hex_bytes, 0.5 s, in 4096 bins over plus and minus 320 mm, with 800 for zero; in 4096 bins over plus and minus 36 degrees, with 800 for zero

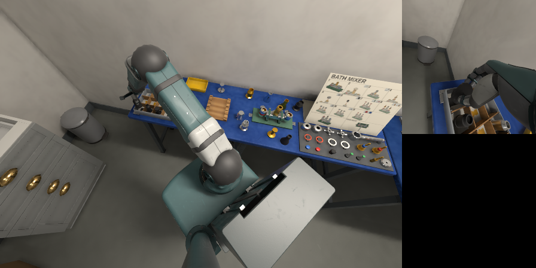R -395 747 628, -12 99 -7, -51 0 86, 34, tips 15 22 124, 22 71 125, 4 70 125. Base. Head -38 62. Camera 856, 0 88 47, 100 0 0

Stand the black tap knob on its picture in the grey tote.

7C27FD911815802826CE28008008008008008008057F97FC800800800800800
